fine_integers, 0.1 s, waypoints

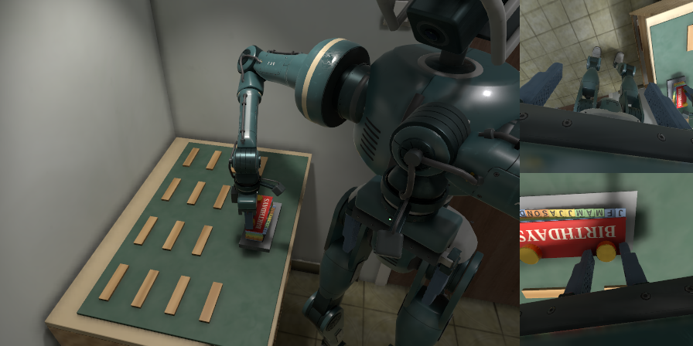R 181 -348 85, 0 1 -100, 74 67 0, 35. L 339 98 438, 0 0 -100, 0 -100 0, 110. Base. Camera 678 199 862, -54 -55 -64, -70 71 -2
18108,-34778,8530,-12724,-28647,-128,3486,33861,9809,43775,-31416,1,-1,11000,0,0,0

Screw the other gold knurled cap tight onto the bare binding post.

18081,-34815,8508,-7186,-30525,-172,1469,33867,9830,43752,-31417,1,-1,11000,-13,8,0
